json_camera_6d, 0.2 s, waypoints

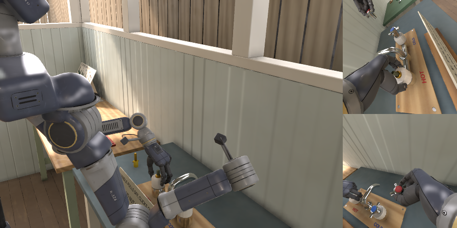R 160 198 953, -42 46 78, 80 -21 56, 12, tips 15 28 124, 15 64 125, 6 45 62, -10 43 55, -22 42 51. L -52 253 1198, 0 93 35, -75 -23 62, 45, tips 14 -17 124, 25 -77 125, 6 -78 125, -10 -43 56, -22 -42 51. Base. Camera 740, 0 -94 -35
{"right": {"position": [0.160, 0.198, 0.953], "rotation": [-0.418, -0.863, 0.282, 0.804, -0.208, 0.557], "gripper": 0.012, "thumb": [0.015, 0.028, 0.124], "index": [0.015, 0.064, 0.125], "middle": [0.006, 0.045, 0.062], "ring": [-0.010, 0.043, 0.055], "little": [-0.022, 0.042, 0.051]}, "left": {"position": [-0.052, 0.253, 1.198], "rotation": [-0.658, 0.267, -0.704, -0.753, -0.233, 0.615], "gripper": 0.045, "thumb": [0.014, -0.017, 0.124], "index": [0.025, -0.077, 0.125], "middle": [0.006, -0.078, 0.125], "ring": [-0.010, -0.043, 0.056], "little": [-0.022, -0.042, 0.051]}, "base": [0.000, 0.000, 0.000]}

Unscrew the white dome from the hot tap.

{"right": {"position": [0.160, 0.198, 0.953], "rotation": [-0.419, -0.863, 0.283, 0.804, -0.208, 0.557], "gripper": 0.000, "thumb": [0.020, 0.065, 0.108], "index": [0.023, 0.027, 0.104], "middle": [0.006, 0.045, 0.062], "ring": [-0.010, 0.042, 0.055], "little": [-0.021, 0.042, 0.051]}, "left": {"position": [-0.053, 0.254, 1.199], "rotation": [-0.287, 0.337, -0.897, -0.958, -0.104, 0.267], "gripper": 0.030, "thumb": [0.020, -0.046, 0.117], "index": [0.023, -0.062, 0.122], "middle": [0.006, -0.062, 0.121], "ring": [-0.010, -0.043, 0.055], "little": [-0.021, -0.041, 0.051]}, "base": [0.000, 0.000, 0.000]}
